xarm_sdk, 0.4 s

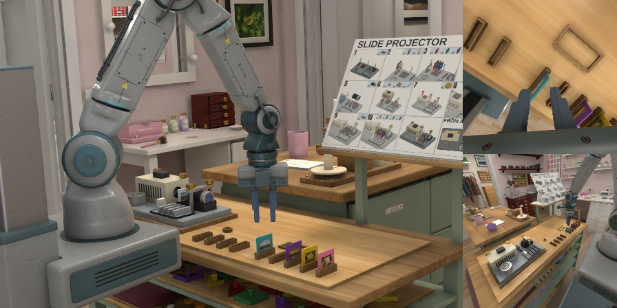R 384 -184 101, 0 0 -100, 59 -81 0, 25. Base. Camera -792 -1128 505, 74 65 -17, 65 -76 -5
arm.set_servo_cartesian([383.8, -183.7, 101.3, 180.0, -0.1, 36.4])
arm.set_gripper_position(194)
base.move(0.0, 0.0, 0.0)

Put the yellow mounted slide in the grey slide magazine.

arm.set_servo_cartesian([363.1, -298.3, 98.0, 179.5, 0.1, 0.5])
